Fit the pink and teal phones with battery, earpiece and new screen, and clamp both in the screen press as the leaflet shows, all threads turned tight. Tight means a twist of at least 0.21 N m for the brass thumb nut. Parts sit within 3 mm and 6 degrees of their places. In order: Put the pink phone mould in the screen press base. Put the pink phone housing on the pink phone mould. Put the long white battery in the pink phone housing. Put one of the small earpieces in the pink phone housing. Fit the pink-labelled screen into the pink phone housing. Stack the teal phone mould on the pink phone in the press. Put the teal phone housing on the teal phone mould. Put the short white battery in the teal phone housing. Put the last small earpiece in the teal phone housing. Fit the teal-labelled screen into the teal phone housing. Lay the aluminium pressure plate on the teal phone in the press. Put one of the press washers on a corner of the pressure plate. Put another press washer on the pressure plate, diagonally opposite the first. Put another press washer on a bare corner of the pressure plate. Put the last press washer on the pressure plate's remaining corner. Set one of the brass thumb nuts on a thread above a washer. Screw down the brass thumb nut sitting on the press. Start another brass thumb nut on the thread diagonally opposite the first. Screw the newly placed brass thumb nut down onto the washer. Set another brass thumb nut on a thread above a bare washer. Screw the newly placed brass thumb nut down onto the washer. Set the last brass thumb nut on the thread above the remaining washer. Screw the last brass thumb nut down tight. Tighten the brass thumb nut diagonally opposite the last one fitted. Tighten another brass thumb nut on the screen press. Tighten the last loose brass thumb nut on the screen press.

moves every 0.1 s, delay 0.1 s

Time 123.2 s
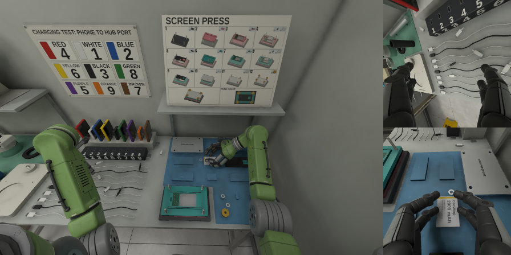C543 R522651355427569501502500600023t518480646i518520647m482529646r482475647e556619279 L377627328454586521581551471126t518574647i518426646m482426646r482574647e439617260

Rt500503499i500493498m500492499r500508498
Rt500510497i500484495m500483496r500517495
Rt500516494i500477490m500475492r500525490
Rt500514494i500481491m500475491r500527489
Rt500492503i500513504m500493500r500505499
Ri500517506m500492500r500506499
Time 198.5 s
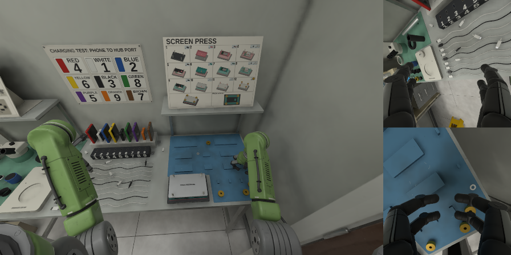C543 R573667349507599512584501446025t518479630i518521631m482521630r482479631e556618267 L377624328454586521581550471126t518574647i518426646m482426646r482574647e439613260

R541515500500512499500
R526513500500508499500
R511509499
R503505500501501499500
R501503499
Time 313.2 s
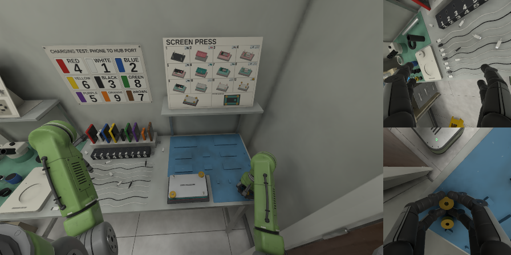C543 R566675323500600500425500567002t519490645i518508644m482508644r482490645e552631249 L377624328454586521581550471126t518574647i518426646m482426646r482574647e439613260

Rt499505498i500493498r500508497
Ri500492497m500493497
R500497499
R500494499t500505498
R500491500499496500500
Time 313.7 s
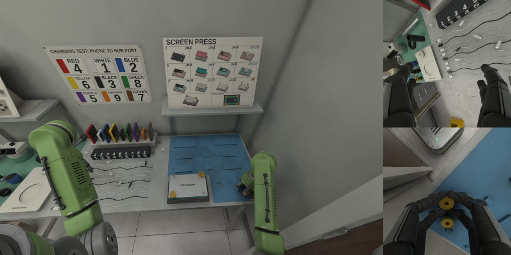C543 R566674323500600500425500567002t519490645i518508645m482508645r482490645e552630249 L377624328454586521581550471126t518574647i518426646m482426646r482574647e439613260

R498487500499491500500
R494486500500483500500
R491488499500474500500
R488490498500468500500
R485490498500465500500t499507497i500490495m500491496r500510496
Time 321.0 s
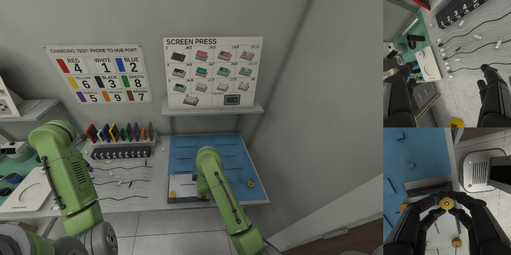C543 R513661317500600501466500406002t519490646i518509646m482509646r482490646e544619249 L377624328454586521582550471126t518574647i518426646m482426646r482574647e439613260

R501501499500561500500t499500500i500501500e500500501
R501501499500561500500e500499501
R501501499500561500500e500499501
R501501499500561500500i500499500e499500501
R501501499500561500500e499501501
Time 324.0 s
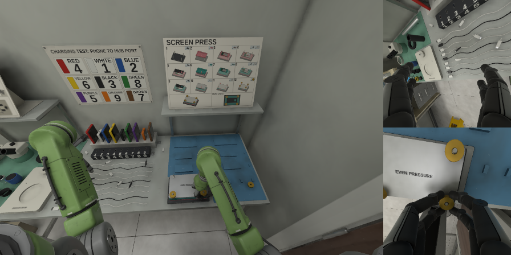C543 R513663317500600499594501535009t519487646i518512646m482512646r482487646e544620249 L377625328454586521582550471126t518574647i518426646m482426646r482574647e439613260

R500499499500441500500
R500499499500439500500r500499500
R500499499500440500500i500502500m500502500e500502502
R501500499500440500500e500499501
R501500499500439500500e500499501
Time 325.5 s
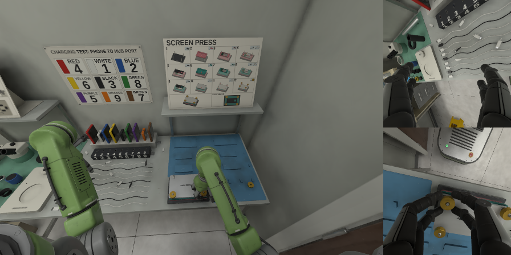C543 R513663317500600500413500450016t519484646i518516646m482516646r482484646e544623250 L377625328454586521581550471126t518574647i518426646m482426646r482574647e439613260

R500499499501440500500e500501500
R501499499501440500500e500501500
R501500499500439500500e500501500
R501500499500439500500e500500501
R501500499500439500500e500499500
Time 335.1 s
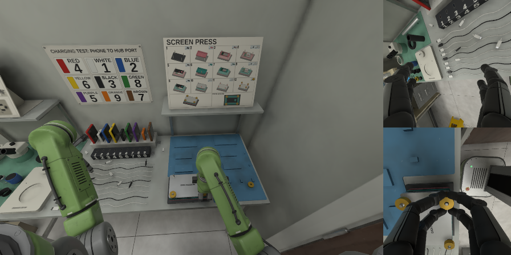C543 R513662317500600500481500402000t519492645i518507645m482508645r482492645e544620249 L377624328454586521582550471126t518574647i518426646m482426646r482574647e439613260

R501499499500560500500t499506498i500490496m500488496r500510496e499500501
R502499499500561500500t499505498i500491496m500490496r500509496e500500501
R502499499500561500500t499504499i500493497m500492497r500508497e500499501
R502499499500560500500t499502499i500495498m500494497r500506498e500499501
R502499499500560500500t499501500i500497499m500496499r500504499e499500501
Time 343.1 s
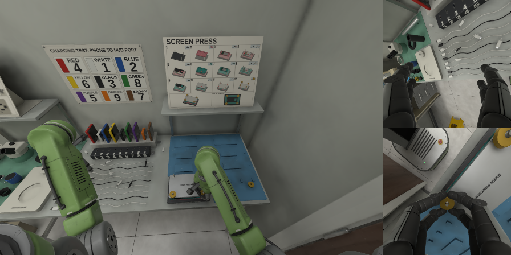C543 R513662317501600499451501587000t519492645i518508645m482510646r482491646e544615249 L377624328454586521582550471126t518574647i518426646m482426646r482574647e439613260

R502500498501560500500i500499500m500498499r500501499
R501500499501560500500t499499500i500500501m500498499
R501500498500561500500i500501500m500499500
R501500498500561500500i500501500m500498500r500501500
R501500498500561500500
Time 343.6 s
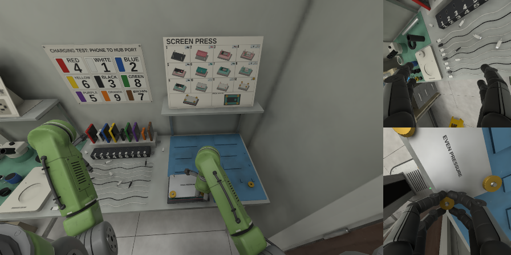C543 R513662317500600500556500583001t519492645i518509646m482511646r482490646e544615248 L377624328454586521582550471126t518574647i518426646m482426646r482574647e439613260

R501500498500561500500
R501500498500557500500m500499500
R501500498500536500500r500501500
Rt499499501
R501500499500502500500
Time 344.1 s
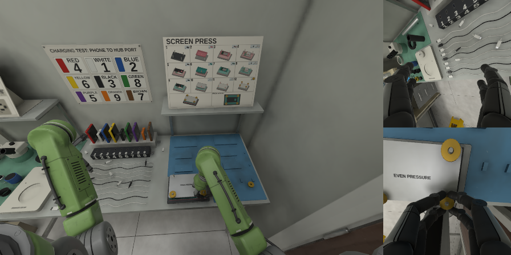C543 R513662317500600500599500510001t519492645i518509646m482510647r482490646e544615248 L377624328454586521582550471126t518574647i518426646m482426646r482574647e439613260

Re499515502
hold
Re500511501
Ri500501501
Rr500500499
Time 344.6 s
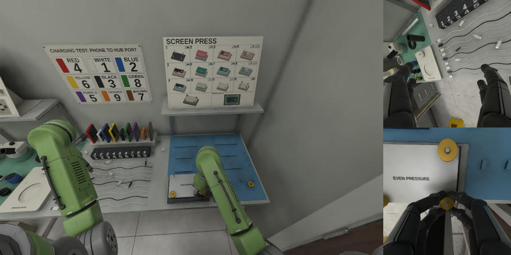C543 R513662317500600500599500510001t519492646i518509646m482510647r482490647e544618249 L377624328454586521582550471126t518574647i518426646m482426646r482574647e439613260

Rt500496499i500503500m500503500r500497500
hold
Rt500496499r500497500
Rt499495499i500503499m500503499
R500499499t499495499i500503499m500503499r500497499
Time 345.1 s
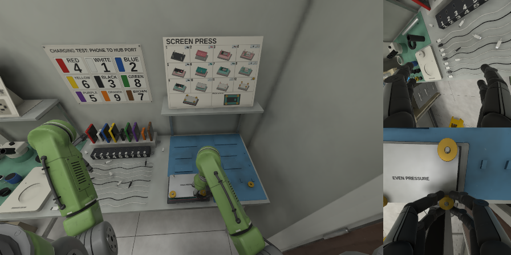C543 R513662317500600500599500510009t519487645i518512645m482513646r482487646e544618249 L377624328454586521581550471126t518574647i518426646m482426646r482574647e439613260

Rt499494500m500504500r500497500
Rt500493502i500503500m500505501r500496500
Rt500496502i500504500m500505501r500495501
Ri500506501r500495500
Ri500506502m500503500r500496501
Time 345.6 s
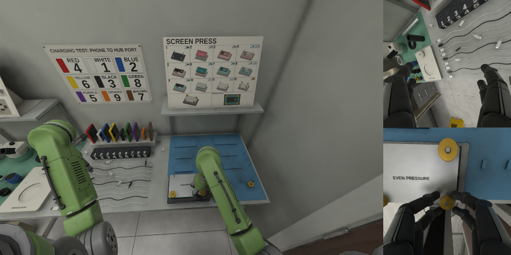C543 R513662317500600500599500510021t518479646i518517645m482519647r482481646e544618249 L377624328454586521581550471126t518574647i518426646m482426646r482574647e439613260

hold
hold
Rt500495502i500506501m500505501r500495501
Rt500476506i500524505m500524505r500477504
Rt500455503i500540503m500540503r500455502
Rt500455498i500542499m500543499r500453498
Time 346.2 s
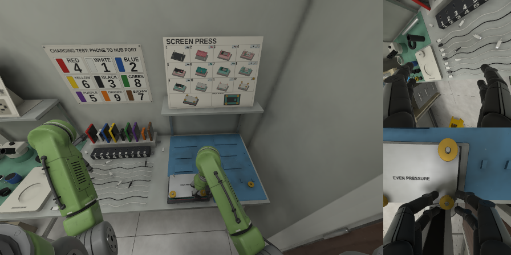C543 R513662317500600500599500510052t518466651i518534650m482533650r482467650e544617249 L377624328454586521581550471126t518574647i518426646m482426646r482574647e439613260

Rt500467494
Rt500483494i500518496m500518496
Rt500495498
hold
Rt500502501m500502499
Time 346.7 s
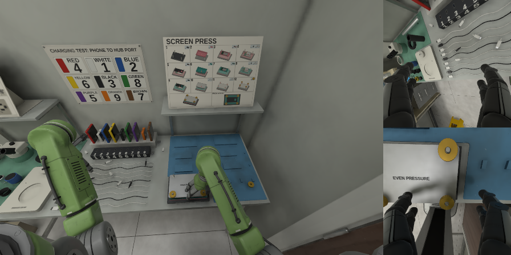C543 R513662317500600500599500510126t518424646i518573647m482573647r482427647e544618249 L377624328454586521582550471126t518574647i518426646m482426646r482574647e439613260

hold
R502497499t500510501i500495500m500495500r500505500
R503492499501501501500t500513500i500489500m500489500r500511500
R512486500505504501500t500512500i500489500m500488500r500511500
R525482502509508500500t500508499i500490499m500489499r500511499
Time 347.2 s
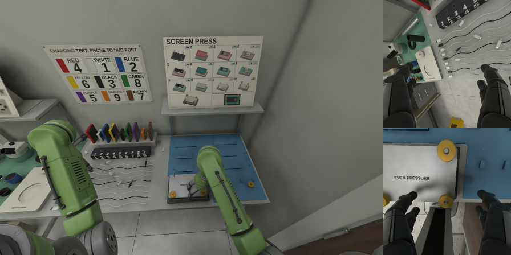C543 R515659317499600503600501508110t518437647i518563647m482563647r482436647e545617247 L377624328454586521582550471126t518574647i518426646m482426646r482574647e439613260

R539484505513513500500t500506500i500490500m500489500r500511500
R549489508517517499500t500505500i500490500m500489500r500511500
R555496509518519498500t500505500i500489500m500488500r500512500
R556502510518520496500t500506500i500489500m500489500r500511500
R556507512517520494500t500507500i500489500m500488500r500512500
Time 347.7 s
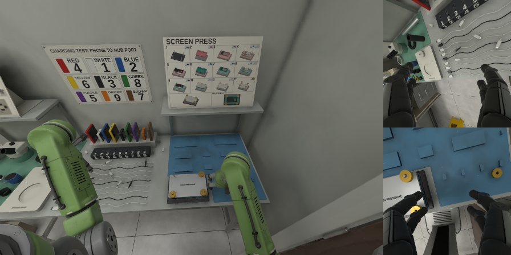C543 R540655323506595530598501478086t518446647i518548647m482547647r482453647e550623234 L377624328454586521582550471126t518574647i518426646m482426646r482574647e439613260

R555510514517520493500t500508500i500489500m500488500r500512500
R553513515517521492500t500509500i500488500m500488500r500512500
R552515516516522491500t500509500i500488500m500488500r500512500
R548516516515520491500t500509500i500489500m500495500r500505500
R542516514513518491500t500510500i500495500m500495500r500505500
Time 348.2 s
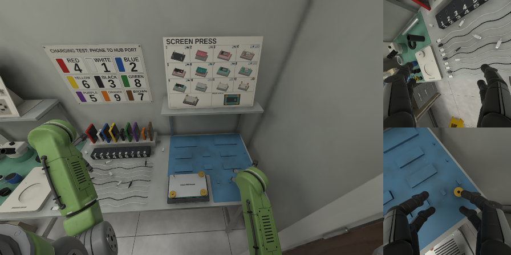C543 R568661331532582548583500444056t518460647i518532647m482531647r482469647e549631227 L377624328454586521582550471126t518574647i518426646m482426646r482574647e439613260

R530515510509513492500t500512500i500496500r500503500
R516512506505507495500t500502500i500495499m500494499r500505499
R505508502503503498500t500505499i500489498m500489498r500511498
R501504500t500503500i500500499m500499500r500501500
R500502499t500506499i500496499m500496499r500504499
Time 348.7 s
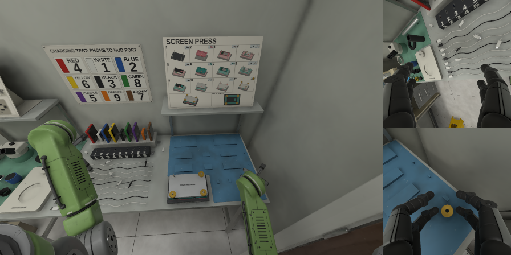C543 R577666334544575550575500434037t518470646i518523646m482523646r482477646e549634227 L377624328454586521581550471126t518574647i518426646m482426646r482574647e439613260

Rt500502500i500505501m500505501r500495501
hold
hold
R500503500500500499500
R500507500
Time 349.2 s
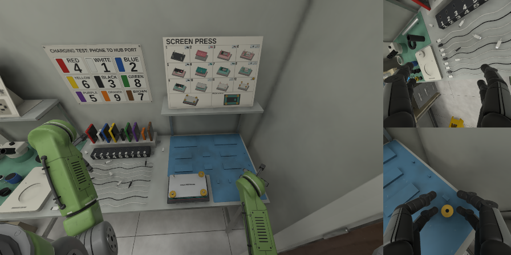C543 R577667335544574550575500434039t518472646i518527647m482527647r482472647e549635228 L377624328454586521581550471126t518574647i518426646m482426646r482574647e439613260

R500510499m500501500
R500510499
R500509499
R500506499
R500503499
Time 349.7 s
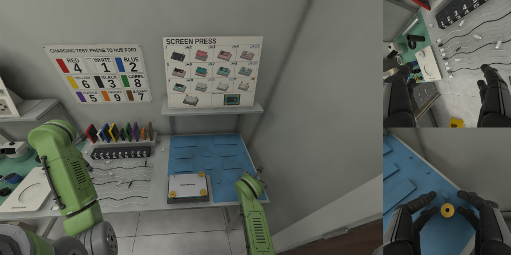C543 R577672335545574550575499434039t518472646i518527647m482528647r482472647e549635227 L377624328454586521581550471126t518574647i518426646m482426646r482574647e439613260

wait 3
Rt500502500i500497500m500497500r500503500
Rt500508500i500495500m500495500r500505500
Rt500504500i500495500m500495500
R501500499t500504500i500495500m500495500r500505500
Rt500504500i500495500m500495500r500505500
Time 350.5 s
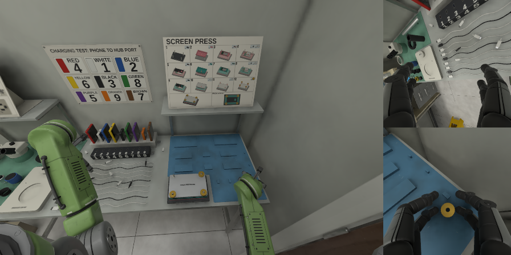C543 R577672335545574550575500434029t518477646i518523647m482524647r482475647e549635227 L377624328454586521581550471126t518574647i518426646m482426646r482574647e439613260

Rm500495500r500505500
Rt500500501i500499500m500499500r500503500
Rt500503499i500493498m500493498r500508498
Rt500509497i500486495m500485495r500516495
Rt500513495i500480492m500479492r500522492
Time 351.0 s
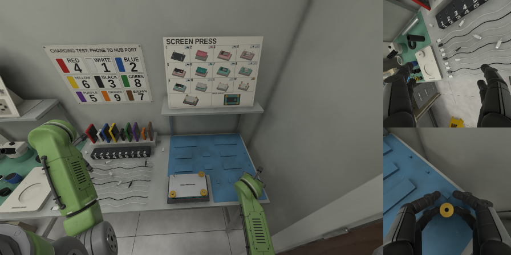C543 R577672335545574550575500434014t518484645i518514645m482519646r482478647e549635227 L377624328454586521581550471126t518574647i518426646m482426646r482574647e439613260

Rt500509496i500487494m500482492r500520492
Rt500493503i500511504m500500501r500504500
Rm500501501
Rr500505500
R501497499
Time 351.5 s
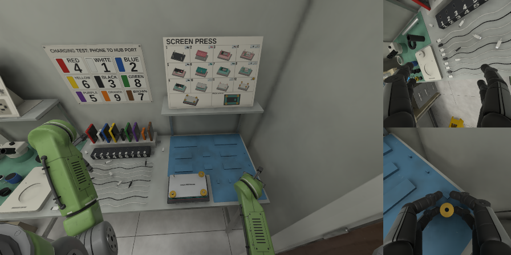C543 R577672335545574550575500434018t518482647i518516646m482520647r482478647e549635227 L377624328454586521582550471126t518574647i518426646m482426646r482574647e439613260

R499493500m500498499r500506499
R492486500500498500500m500497499r500506499
R481482500500496500500m500495499
R466481500500492500500m500495498r500506498
R453481500500489500500m500494498
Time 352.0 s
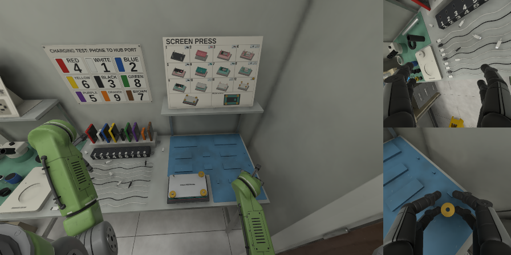C543 R569665335542574553579499438020t518482647i518518646m482522648r482480648e550634227 L377624328454586521581550471126t518574647i518426646m482426646r482574647e439613260

R446483500500487501500m500493498
R444483501500486501500r500506498
R444485502500486501500m500492498
R443486503500486501500
R442488502499486501500m500491498
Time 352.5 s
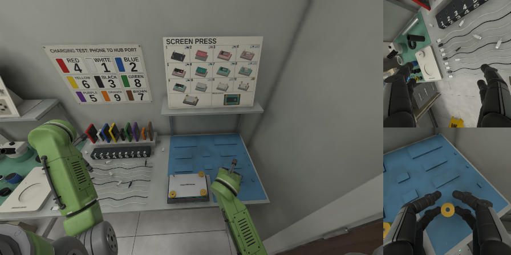C543 R539657336528574561591500459020t518482647i518518646m482521647r482480647e552632231 L377624328454586521581550471126t518574647i518426646m482426646r482574647e439613260

R442488502499486501500m500491497r500507497
R442489503500486500500m500490497
R442489503500486501500r500508497
R442491503500486501500m500490497
R442492504500486501500r500509497
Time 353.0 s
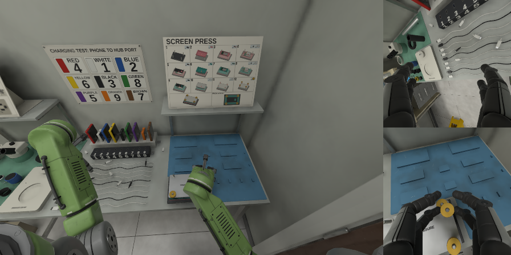C543 R508652338512574566598499482020t518482647i518518646m482520647r482480647e547631241 L377624328454586521581550471126t518574647i518426646m482426646r482574647e439613260

R441492504500486501500
R443493504500486501500m500489497
R449497504500487501500r500510497
R459501503500490501500
R475504501500494501500m500489496
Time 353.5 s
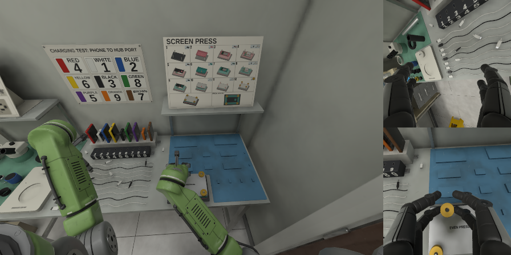C543 R480650340498575567600499504021t518482647i518518646m482520647r482480647e536629250 L377624328454586521581550471126t518574647i518426646m482426646r482574647e439613260

R489506500500496501500m500488496r500511497
R497504500
R500502500m500488496r500512497
hold
hold
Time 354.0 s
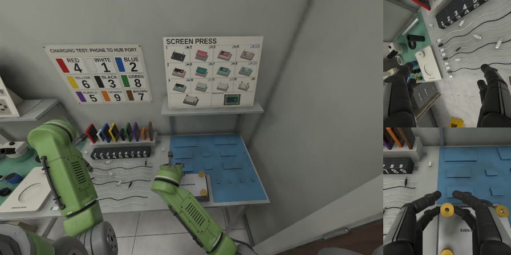C543 R477652341495575566600500507021t518482647i518518646m482520647r482480647e535630250 L377624328454586521581550471126t518574647i518426646m482426646r482574647e439613260

Rm500487496r500513496
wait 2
R500501498501500500500r500514495
R500503497m500486495
R500504497
R500503498r500515495
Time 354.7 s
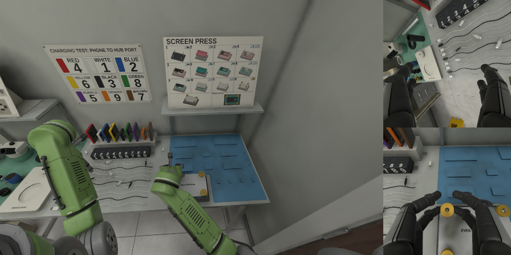C543 R477653340495574567600500507021t518482647i518518646m482520647r482480647e535630250 L377624328454586521582550471126t518574647i518426646m482426646r482574647e439613260

R500502499
hold
Rm500485495
Rr500516494
hold
hold
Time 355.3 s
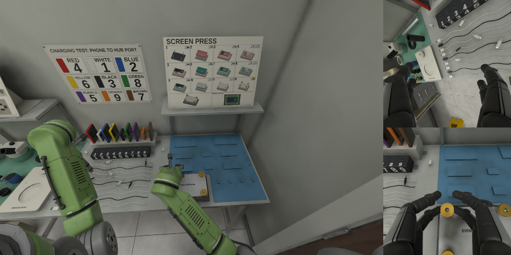C543 R476654340495574567600500507021t518482647i518518646m482520647r482480647e535630250 L377624328454586521582550471126t518574647i518426646m482426646r482574647e439613260

Rr500516494
R502500499m500484494
R502501499r500517494
R501502499
R501503499m500483494
R501503499
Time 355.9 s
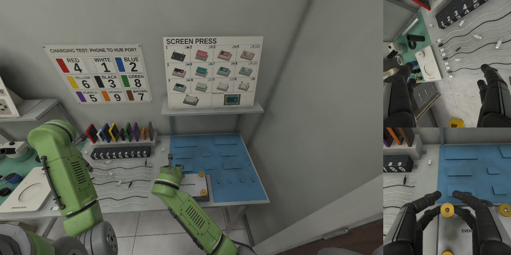C543 R477655340495574567600500507021t518482647i518518646m482520647r482480647e536631250 L377624328454586521582550471126t518574647i518426646m482426646r482574647e439613260

R501504499r500518494
R501505499
R501506499r500518493
R501506499m500482493
hold
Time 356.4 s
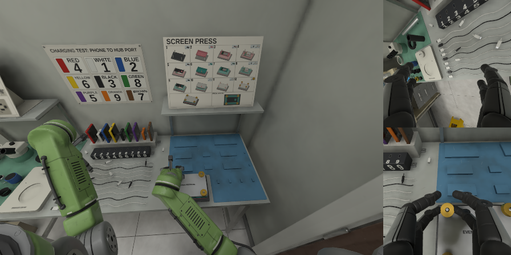C543 R477658340495574567600500507021t518482647i518518646m482520647r482480647e536631249 L377624328454586521582550471126t518574647i518426646m482426646r482574647e439613260

Rr500519493
hold
Rm500482493
Rm500505500r500496500
Rr500495500
Rm500505499r500495499
Rm500506500r500495499
Rm500506500r500494500
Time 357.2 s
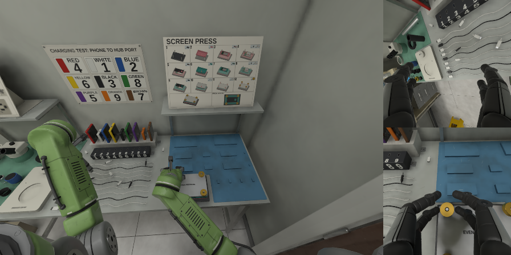C543 R477659340495574567600500507021t518482647i518518646m482525646r482475646e536631249 L377624328454586521582550471126t518574647i518426646m482426646r482574647e439613260

hold
hold
hold
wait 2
R501494499500499500500
R501489499500497500500
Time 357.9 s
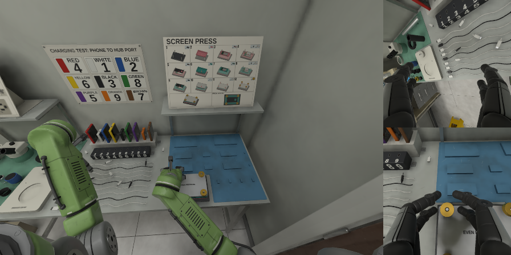C543 R477658340495574567600500508021t518482647i518518646m482529646r482471647e536631249 L377624328454586521582550471126t518574647i518426646m482426646r482574647e439613260

R502487500499490500500
R503488501497481500500
R503491501496472499500
R503494501496466499500
R503497502497464498500
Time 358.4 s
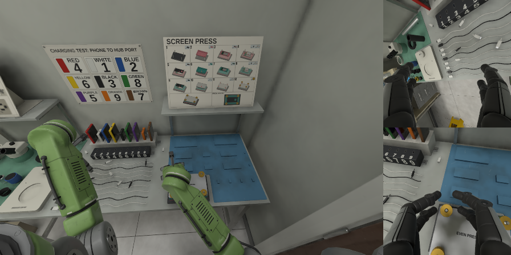C543 R477653340476577559592500539021t518482647i518518646m482529646r482471647e540630249 L377624328454586521582550471126t518574647i518426646m482426646r482574647e439613260

R502497503497463498500
R502497502497463498500e498496520
R502497502497463497500
R502498502498463496500
R502497502498463496500
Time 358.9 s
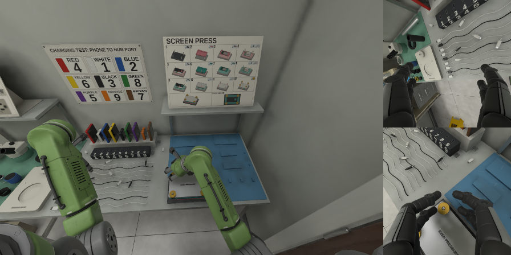C543 R477652341449581528548500587021t518482647i518518646m482529646r482471647e539627260 L377623328454586521582550471126t518574647i518426646m482426646r482574647e439612260

R501497501498463496500
R501497501499463496500
R501497502500463496500
R500497501500463495500
R500497501501464495500e485478535
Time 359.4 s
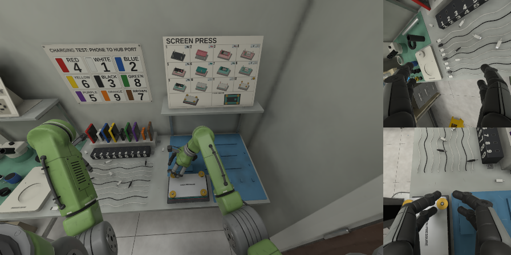C543 R477651341449586491482500598021t518482647i518518646m482529646r482471647e534616278 L377623328454586521581550471126t518574647i518426646m482426646r482574647e439612260

R499498500502464496500
R499498500502464496500
R499497499503464496500
R500498499503464496500e481470521
R500498499504464497500
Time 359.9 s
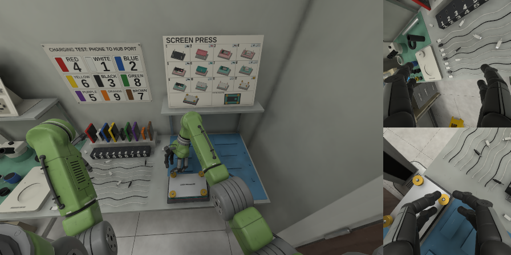C543 R477650341470590467425500566021t518482647i518518646m482529646r482471647e525602292 L377623328454586521581550471126t518574647i518426646m482426646r482574647e439612260

R500497498505464498500
R500499497505464498500e481484508 Le500502501
R499498498505464499500
R499498498505463499500
R500499497505463500500
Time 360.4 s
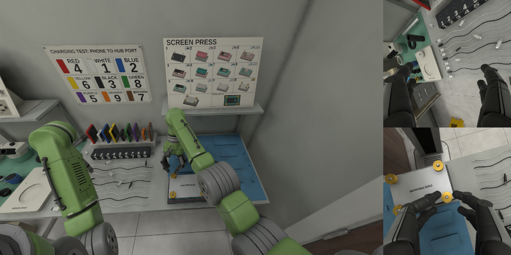C543 R477651340498593463400500506021t518482647i518518646m482529646r482471647e516596296 L377625328454586521581550471126t518574647i518426646m482426646r482574647e439614259

R500498497505464501500
R500499497505464501500
R500499496504463502500
R501499496504463502500
R501499496504464503500
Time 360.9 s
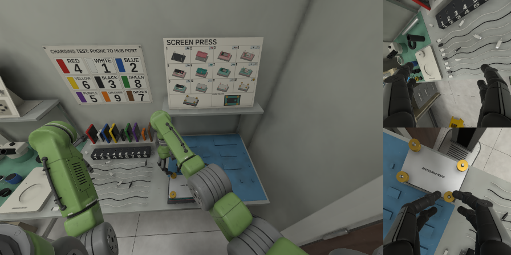C543 R477651340516596476419500442021t518482647i518518646m482529646r482471647e511598291 L377625328454586521582550471126t518574647i518426646m482426646r482574647e439614260

R501499496503464503500
R501500497502464504500
R501500497502463504500
R501500497502463504500
R501500496501463504500
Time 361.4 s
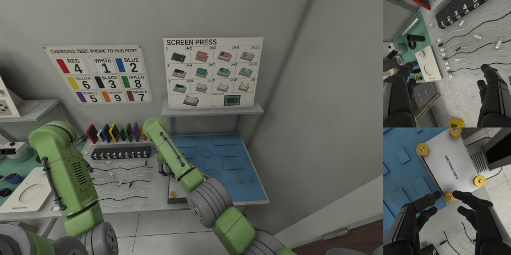C543 R477651339520598494472500404021t518482647i518518646m482529646r482471647e513607283 L377625328454586521582550471126t518574647i518426646m482426646r482574647e439614260

R501501497500463504500
R501501497499464505500
R501501497499464505500
R501500498499464504500
R502501498498463504500
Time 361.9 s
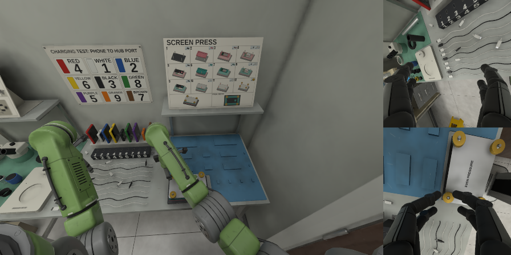C543 R477652338511599505538500407021t518482647i518518646m482529646r482471647e516616279 L377625328454586521582550471126t518574647i518426646m482426646r482574647e439614260

R501501498497463504500
R501501498497463503500
R501501499497464503500
R501502499496464503500
R501504498496468502500
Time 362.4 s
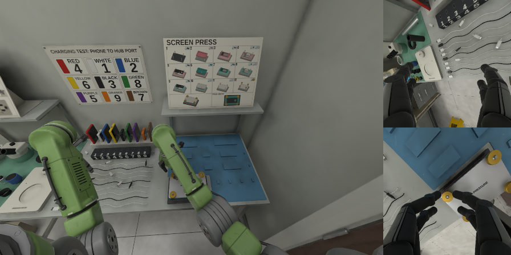C543 R477653338502600504587500451021t518482647i518518646m482529646r482471647e519619279 L377625328454586521582550471126t518574647i518426646m482426646r482574647e439614260

R501507498497474501500
R501508499499484501500
R500506500500493501500
R501504499500498500500
R501502499
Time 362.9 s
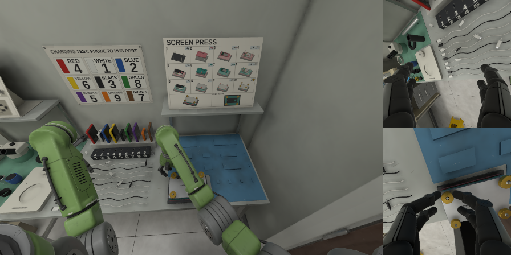C543 R477656338500600500598500482021t518482647i518518646m482529646r482471647e519622279 L377625328454586521582550471126t518574647i518426646m482426646r482574647e439614260

hold
R501499499500500500500
hold
hold
hold
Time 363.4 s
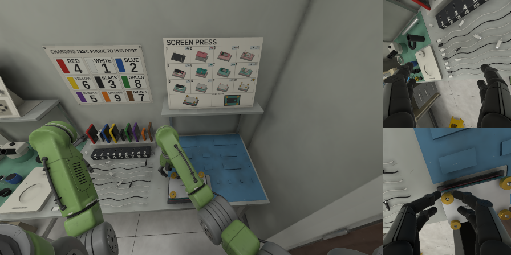C543 R477657338500600500598500482021t518482647i518518646m482529646r482471647e519622280 L377625328454586521582550471126t518574647i518426646m482426646r482574647e439614260

R501502498t500498500i500502500m500495500r500505500
R501505498
R501508498t500499500r500505500
R501509498m500495500r500505500
R501508499m500495500r500505500e502504499
R501506499t500501500i500499500m500499500r500501500e501502500
